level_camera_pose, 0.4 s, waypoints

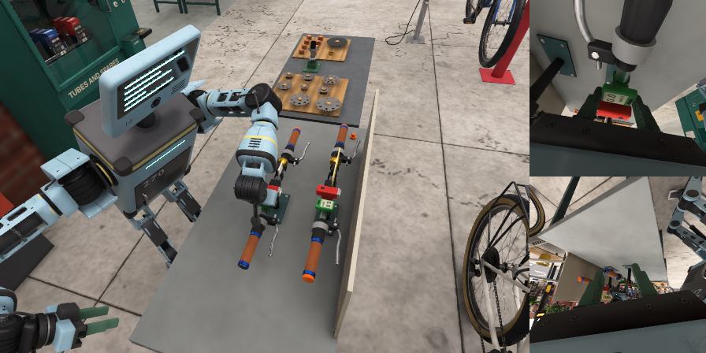R -433 758 277, 58 69 43, -76 27 60, 49. L -49 819 674, 16 86 48, -95 0 31, 53. Base. Camera 987, -5 72 69, 100 6 0
R392690319558569543424527560049 L488705418516586548405500531053 B500500500

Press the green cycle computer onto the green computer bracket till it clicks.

L488705418516586548405500531068
